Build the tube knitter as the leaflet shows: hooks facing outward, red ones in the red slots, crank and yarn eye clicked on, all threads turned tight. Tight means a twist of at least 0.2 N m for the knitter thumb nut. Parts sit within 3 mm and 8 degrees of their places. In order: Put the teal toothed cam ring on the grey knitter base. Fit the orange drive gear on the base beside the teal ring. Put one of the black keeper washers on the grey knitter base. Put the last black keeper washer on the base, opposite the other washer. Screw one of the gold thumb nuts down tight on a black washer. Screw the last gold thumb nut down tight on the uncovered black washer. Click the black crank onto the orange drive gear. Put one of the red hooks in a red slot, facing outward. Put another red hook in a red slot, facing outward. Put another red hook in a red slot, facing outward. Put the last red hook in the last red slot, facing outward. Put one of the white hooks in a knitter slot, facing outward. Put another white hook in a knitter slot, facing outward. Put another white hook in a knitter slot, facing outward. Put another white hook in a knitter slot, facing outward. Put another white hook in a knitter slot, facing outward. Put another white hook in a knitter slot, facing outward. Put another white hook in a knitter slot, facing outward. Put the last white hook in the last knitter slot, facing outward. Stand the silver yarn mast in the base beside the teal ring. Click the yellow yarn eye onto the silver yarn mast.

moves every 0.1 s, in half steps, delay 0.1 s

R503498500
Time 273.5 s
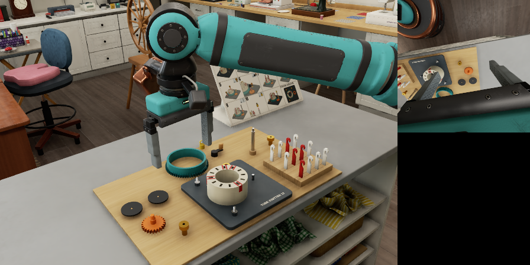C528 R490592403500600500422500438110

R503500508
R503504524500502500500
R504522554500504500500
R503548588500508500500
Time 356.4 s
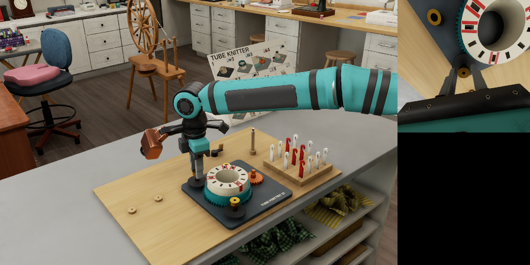C528 R494653476500600500553500415032

R503496500499356502500
R503496500499356502500
R503498500499354502500
R503498500500354500500
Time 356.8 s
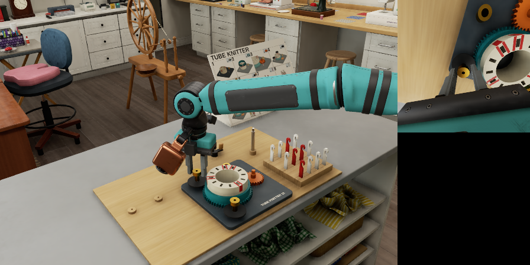C528 R494653476500600500598500482032

R503498500500354500500
R503496500500356500500
R503496500500388500500
R503496500500434500494
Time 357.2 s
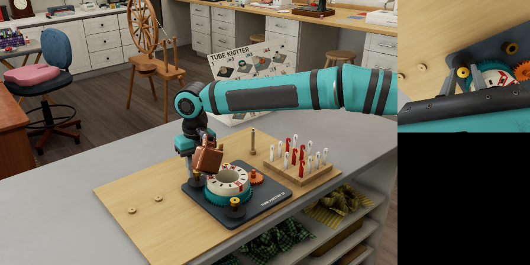C528 R494653476500600500578501562031

R503498500501504498500
R503498500501568498494
R503498500500614500500
R502498501500636500494
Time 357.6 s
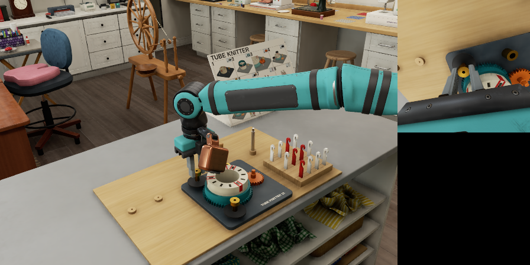C528 R494653476500600500591500541023

R503498500500644500500
R504498501500646500500
R504498501500648500500
R504498501500648500500
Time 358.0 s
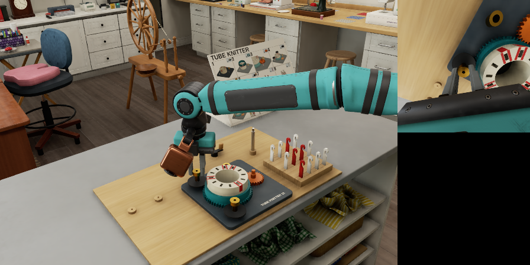C528 R494653476500600500588500452023

R504498501500648500500
R504498501500646500500
R504498501500646500500
R506498500500646500500
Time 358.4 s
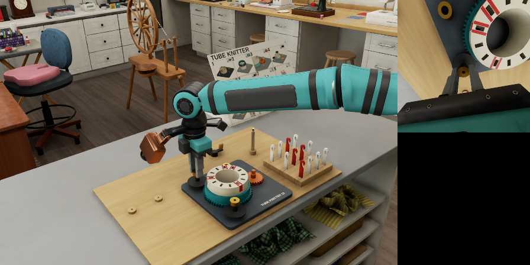C528 R493653476500600500524500403023

R506498500500646500500
R506498500500648500500
R506498500500648500500
R506498500500648500500
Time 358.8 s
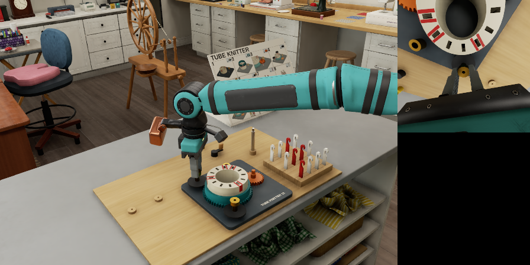C528 R494653476499600500444500417023

R506498500498646499500
R506498500498646499500
R506498500498646499500
R504498498498646499500
